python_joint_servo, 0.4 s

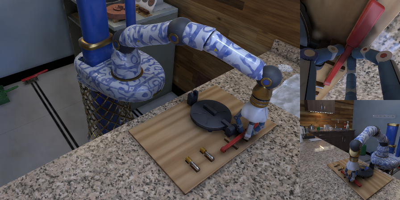R joints 2 58 14 50 -16 73 20, 682 25 879, 0 -5 -100, 98 -18 1, 13, tips 0 -21 144, 8 8 141, -8 8 141. Torso joints 482. Base. Camera 842 -675 1583, -51 55 -66, 73 68 1
arm.servo_j([0.041, 1.013, 0.248, 0.876, -0.276, 1.282, 0.352])
arm.gripper.move(0.013)
arm.move_thumb(0.000, -0.021, 0.144)
arm.move_index(0.008, 0.008, 0.141)
arm.move_middle(-0.008, 0.008, 0.141)
torso.move(0.482)
base.move(0.000, 0.000, 0.000)

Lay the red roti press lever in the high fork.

arm.servo_j([0.036, 1.043, 0.247, 0.823, -0.272, 1.328, 0.351])
arm.move_thumb(0.000, -0.020, 0.144)
arm.move_index(0.008, 0.007, 0.141)
